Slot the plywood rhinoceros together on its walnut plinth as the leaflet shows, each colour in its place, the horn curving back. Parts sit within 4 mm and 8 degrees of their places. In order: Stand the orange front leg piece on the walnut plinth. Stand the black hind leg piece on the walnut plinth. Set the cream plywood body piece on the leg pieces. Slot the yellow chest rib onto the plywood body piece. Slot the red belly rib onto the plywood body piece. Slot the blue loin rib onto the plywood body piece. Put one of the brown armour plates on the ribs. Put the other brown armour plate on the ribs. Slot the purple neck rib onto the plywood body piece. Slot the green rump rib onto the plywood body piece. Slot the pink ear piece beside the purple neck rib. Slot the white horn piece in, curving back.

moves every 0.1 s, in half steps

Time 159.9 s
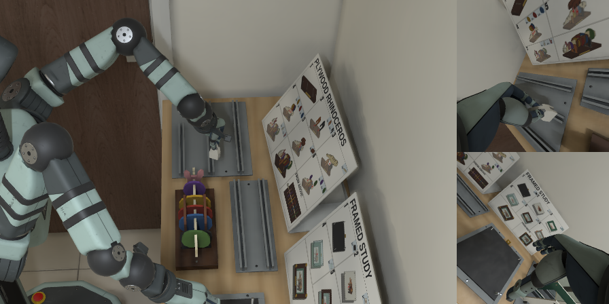C550 R484819410500600500600500508080t513490603i518589604m503590605r489590602e420731442 L492855553494599486465485407000t513467604i514451605m505463558r492466552e440765559

L486488490494464500500e504478462
L486490490494464500500e502480464
L484488490494462500500e502486470
L484490488494462502500e504496478
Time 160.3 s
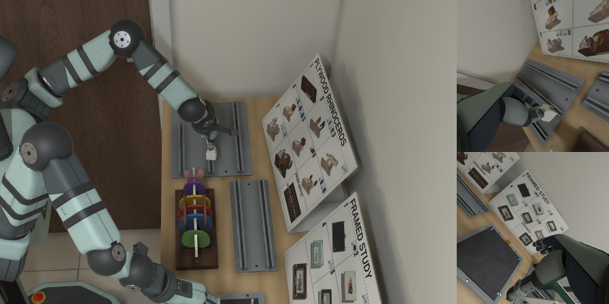C550 R484819410500600500600500508080t513490603i518589604m503590605r489590602e420731442 L489853550498598481492481402000t513467604i514451605m505463558r492466552e440760552

L484490490494462502500e502494480
L484490490494462500500e502496484
L484488490494462500500e500496488
L482488490494462500500e500494488
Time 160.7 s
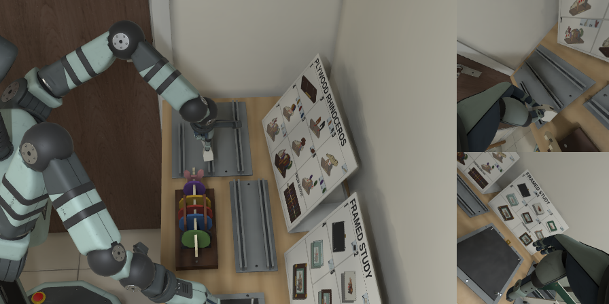C550 R484819410500600500600500508080t513490603i518589604m503590605r489590602e420731442 L486851548504597477520477405000t513467604i514451605m505463558r492466552e440759550

L484488490494464500500e500496492
L484490490494464500500e500496492
L484490488494462500500e498496494
L482490488494462500500e498498502
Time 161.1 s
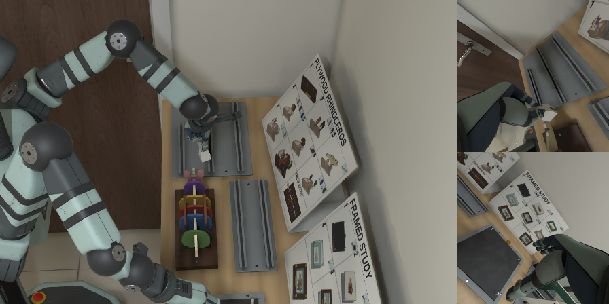C550 R484819410500600500600500508080t513490603i518589604m503590605r489590602e420731442 L484849546511596476545473415000t513467604i514451605m505463558r492466552e439757548

L482492488494462500500
L482494490494462498500
L482494490496462498500e494496510
L480494488496462498500e492492510
